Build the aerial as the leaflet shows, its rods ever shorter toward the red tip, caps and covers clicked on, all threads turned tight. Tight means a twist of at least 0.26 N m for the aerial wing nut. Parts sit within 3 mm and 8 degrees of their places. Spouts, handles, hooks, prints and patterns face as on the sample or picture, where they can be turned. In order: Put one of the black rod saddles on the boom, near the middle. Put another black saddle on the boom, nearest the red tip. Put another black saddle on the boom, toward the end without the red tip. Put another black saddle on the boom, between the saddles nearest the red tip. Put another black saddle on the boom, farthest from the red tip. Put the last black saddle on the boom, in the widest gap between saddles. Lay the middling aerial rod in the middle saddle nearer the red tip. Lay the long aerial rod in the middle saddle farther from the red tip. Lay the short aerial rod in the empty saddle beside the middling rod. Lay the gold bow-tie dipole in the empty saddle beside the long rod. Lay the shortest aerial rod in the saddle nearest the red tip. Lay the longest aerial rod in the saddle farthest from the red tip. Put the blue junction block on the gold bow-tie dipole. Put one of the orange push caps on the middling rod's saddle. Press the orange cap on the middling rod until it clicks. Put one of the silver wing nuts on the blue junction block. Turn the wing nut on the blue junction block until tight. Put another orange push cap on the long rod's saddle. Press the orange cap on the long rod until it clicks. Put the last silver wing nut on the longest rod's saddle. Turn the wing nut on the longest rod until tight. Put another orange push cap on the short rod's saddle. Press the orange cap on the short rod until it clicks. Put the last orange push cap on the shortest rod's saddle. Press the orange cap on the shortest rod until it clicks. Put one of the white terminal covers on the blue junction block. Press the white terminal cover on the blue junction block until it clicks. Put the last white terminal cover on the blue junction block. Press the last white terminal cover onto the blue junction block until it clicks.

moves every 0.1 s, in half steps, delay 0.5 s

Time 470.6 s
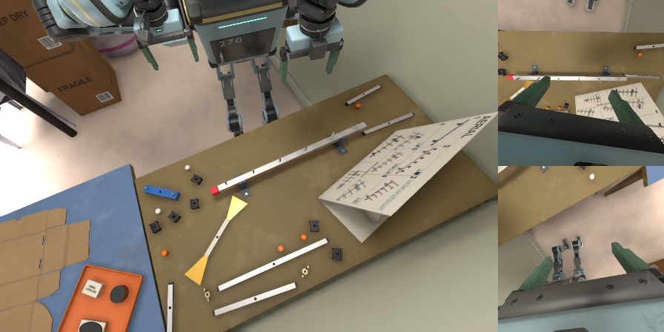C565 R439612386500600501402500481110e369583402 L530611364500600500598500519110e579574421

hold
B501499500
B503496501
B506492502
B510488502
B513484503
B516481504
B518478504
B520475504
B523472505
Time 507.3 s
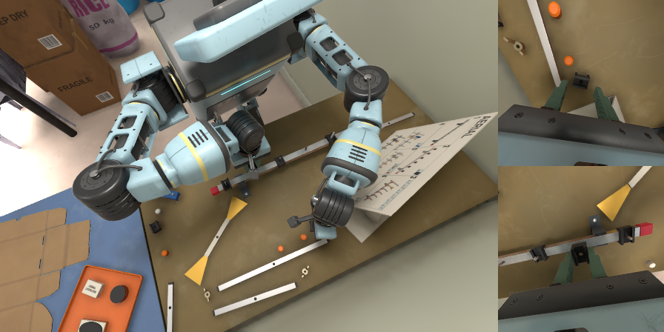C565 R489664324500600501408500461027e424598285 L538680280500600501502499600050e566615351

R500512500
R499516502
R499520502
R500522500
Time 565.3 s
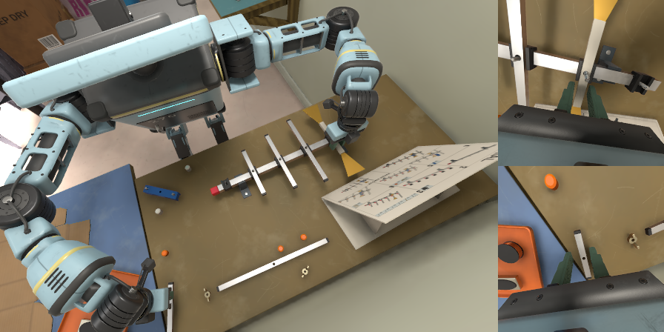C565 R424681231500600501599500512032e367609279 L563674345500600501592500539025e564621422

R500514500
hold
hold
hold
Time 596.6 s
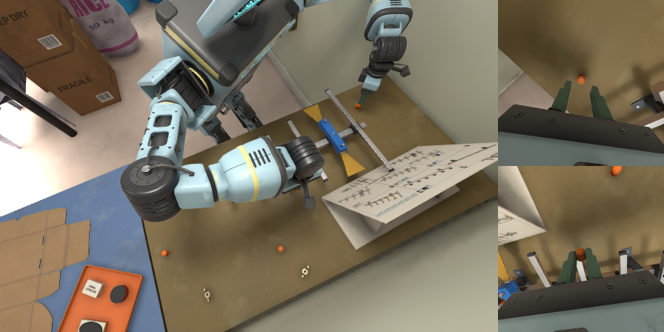C565 R520663310500600501408500460018e450593283 L598680400499600500455500411036e598611476

R493510521
hold
R500500500
hold
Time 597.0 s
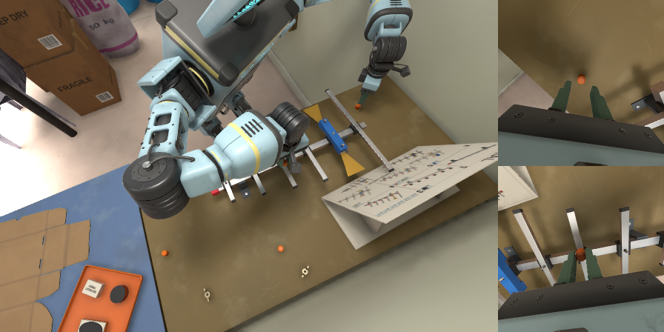C565 R514662330499600501408500460018e454591285 L597680400499600500455500411036e598611476

R500502500
R500508500
R501516499
R500516497
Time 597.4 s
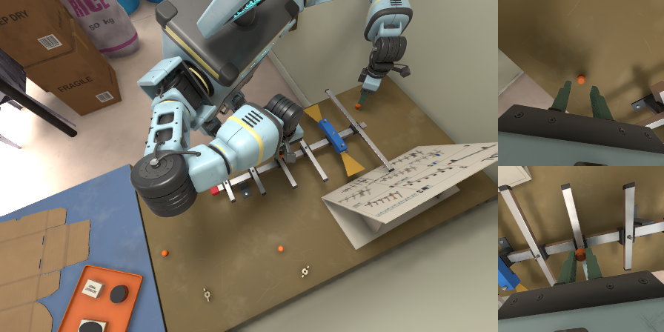C565 R512663334499600501408500460018e456591285 L597680400499600500455500411036e598611476

R499514499e501498501
R500512500e504500501
R501510501e504506498
R500512500e506508500
R500512500e501502499
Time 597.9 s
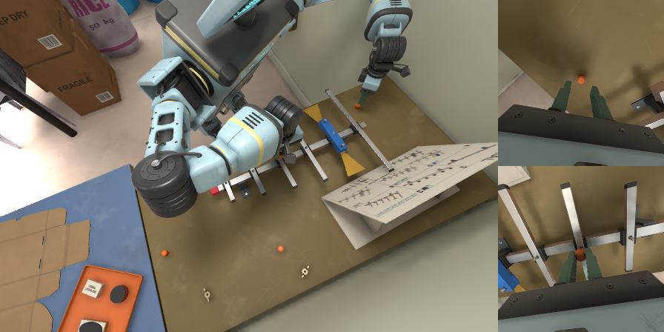C565 R512665334499600501408500460018e456593284 L597680400499600500455500411036e598611476

R500508500
hold
hold
R500504500501500501510
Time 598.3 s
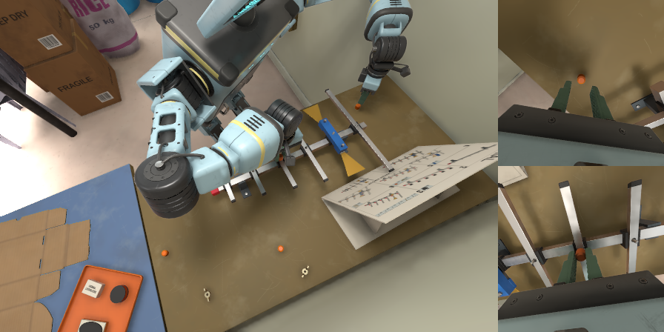C565 R512668334499600501408500460018e457593284 L598680400499600500455500411036e598611476

R500504500501500501507
hold
hold
R500496500
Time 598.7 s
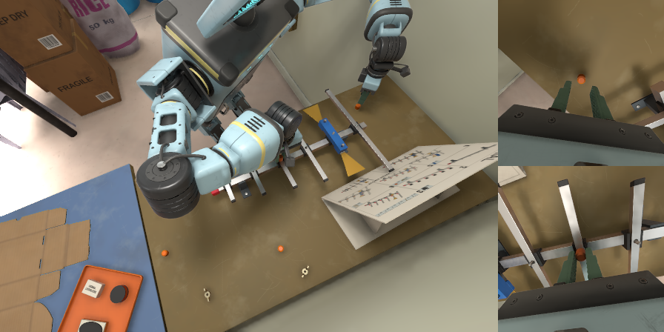C565 R512669334499600501408500460018e457593284 L597680400499600500455500411036e598611476

R500478500
R500464500499500499500
R500474500
hold
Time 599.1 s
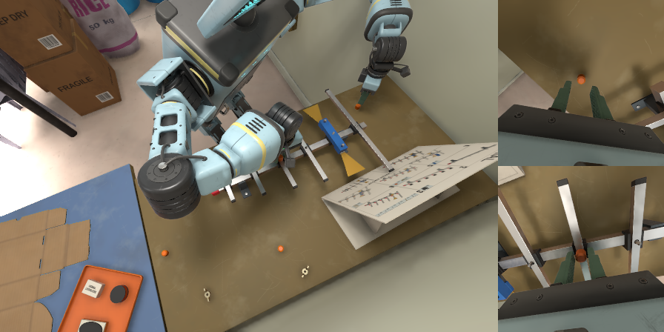C565 R512670334499600502408500460025e457594284 L597680400499600500455500411036e598611476

hold
R500500500500500500475
R500500500
hold
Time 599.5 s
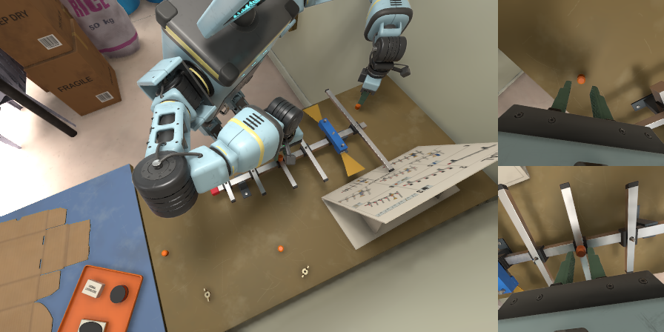C565 R512664334499600501408500460025e456591285 L597680400499600500455500411036e598611476

hold
hold
R500506500
R500510500
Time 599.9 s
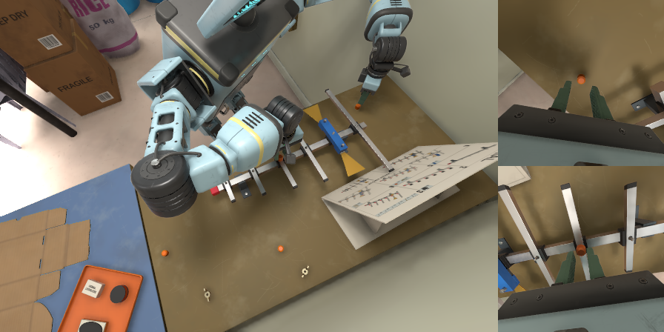C565 R512664334499600501408500460008e456591285 L597680400499600500455500411036e598611476

R500510500
R500508500
R500508500
hold
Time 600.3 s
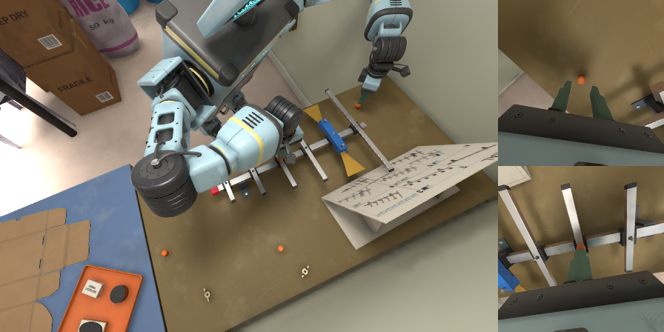C565 R512665334499600501408500460000e456592285 L597680400499600500455500411036e598611476

hold
R499514499
R499518499
R499524499
R499528499
R499534499
R499538499
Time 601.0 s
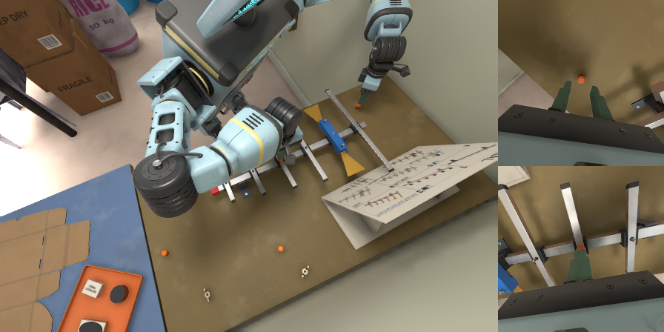C565 R513666334500600501408500460000e456592284 L597680400499600500455500411036e598611476

hold
R499538499
hold
hold
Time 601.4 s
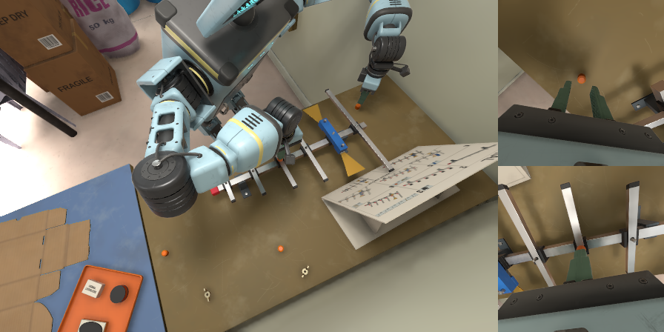C565 R512666334500600501408501460000e456593284 L597680400499600500455500411036e598611476

R500514500e504500501
R500496500e502492504
R500490500
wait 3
R500500500
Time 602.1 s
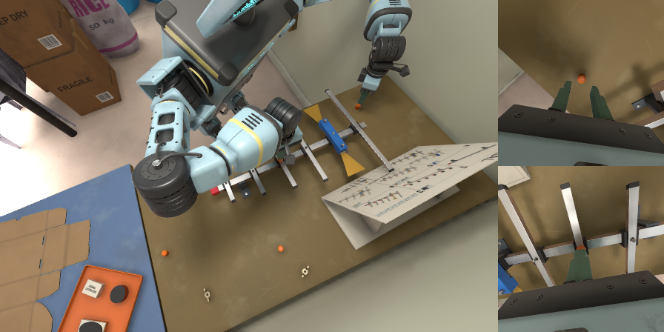C565 R512666334499600501408500460000e456592285 L597681400499600500455500411036e598611476

hold
R498488496500502500500
R498466487497506500500
R500464462496512499534
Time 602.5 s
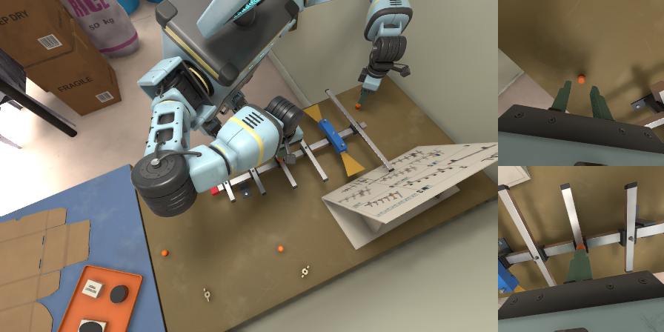C565 R513665334499600501408500460000e456591285 L598680400499600500455500411036e598611476

R505488425491518497500
R509512398490522496500e459512491
R511522389489524497500e467518491
R516524391487526499500e479520491
R517526392487526499500e490518493
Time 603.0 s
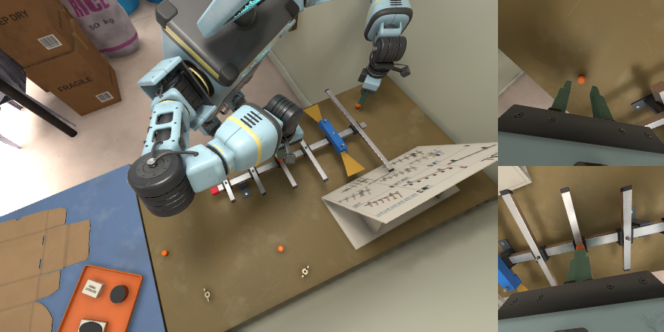C565 R512660331500600500407500463000e452590285 L598680400499600500455500411036e598611476

R518524391486526498500e496512496
R520526392486526498500
R521526393487526499500
R524526393486524500500
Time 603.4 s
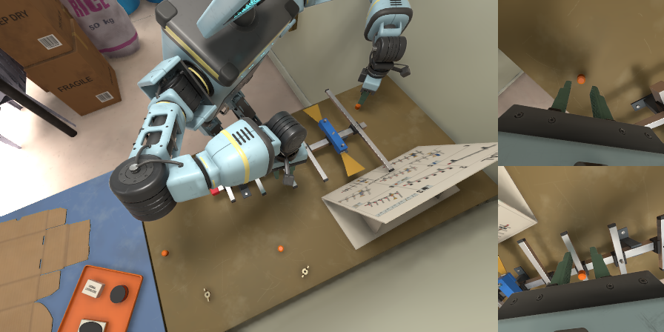C565 R514662310501600493402499479034e445594282 L597680400499600500455500411036e598611476

R524526393486524500500
R524528393487526502500
R524528399487524502500e550516503
R524530405487524502500e552516506
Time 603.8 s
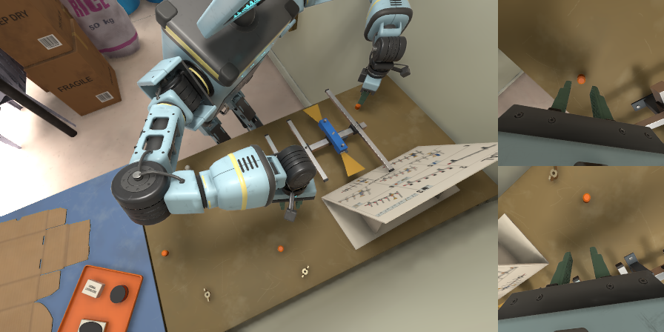C565 R518668286499599483400499499034e446597282 L597680400499600500455500411036e598611476

R519530422489520500500e550518506
R514530444492514500500
R510524469494508500500
R505510489497504500500
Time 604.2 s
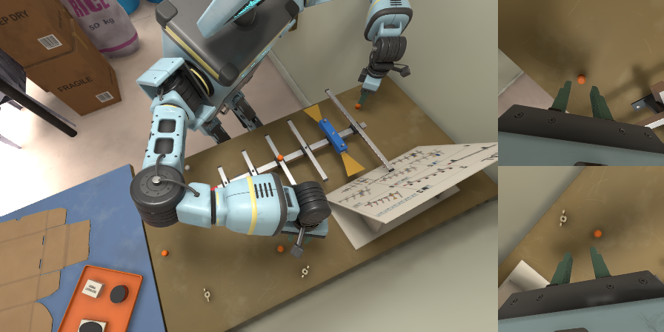C565 R523674263494597475402498518034e454601282 L597680400499600500455500411036e598611476

R501502499
hold
R501500501
hold
